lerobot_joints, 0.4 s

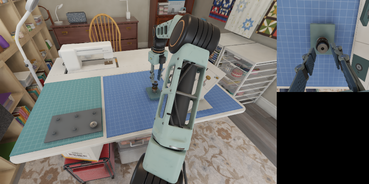R joints 62 40 31 74 -21 71 156, 453 -405 142, 0 -2 -100, -11 -99 2, 40. Torso joints 230. Base. Camera -13 85 614, 60 -45 -66, -60 -80 0
{"j1.pos": 61.9, "j2.pos": 39.8, "j3.pos": 30.6, "j4.pos": 74.0, "j5.pos": -20.9, "j6.pos": 70.7, "j7.pos": 155.8, "grip.pos": 29, "t1.pos": 230.1, "forward.pos": 0.0, "left.pos": 0.0, "turn_left.pos": 0.0}

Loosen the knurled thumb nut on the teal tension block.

{"j1.pos": 61.3, "j2.pos": 40.5, "j3.pos": 29.5, "j4.pos": 75.3, "j5.pos": -20.9, "j6.pos": 68.8, "j7.pos": 157.6, "grip.pos": 29, "t1.pos": 230.1, "forward.pos": -0.1, "left.pos": 0.3, "turn_left.pos": 0.0}
